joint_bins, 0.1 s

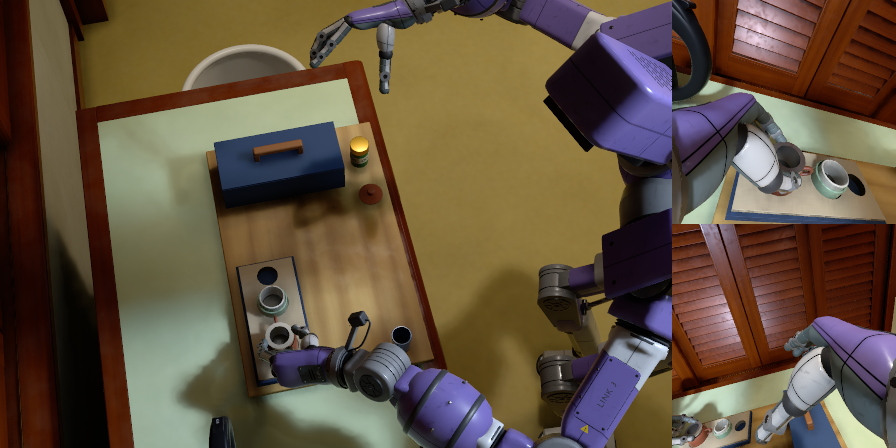R joints 90 48 -23 121 -121 74 -105, 560 -129 1129, 31 70 -64, 95 -20 23, 96, tips 15 -12 123, 21 106 124, 4 106 125, -13 107 122. L joints 72 56 -45 99 43 -36 90, 652 227 875, 40 -68 -61, -86 -50 0, 26, tips 15 -18 124, 15 -73 125, 6 -45 63, -10 -43 56. Torso joints 345. Base. Camera 482 869 2438, 5 -48 -87, -100 -8 -2

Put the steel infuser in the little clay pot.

128 128 128 128 128 128 128 255 128 128 128 128 128 128 128 128 128 128 128 128 127 128 128 127 127 129 128 29 128 128 128 128 128 128 128 128 128 128 128 128 128 128 128 128
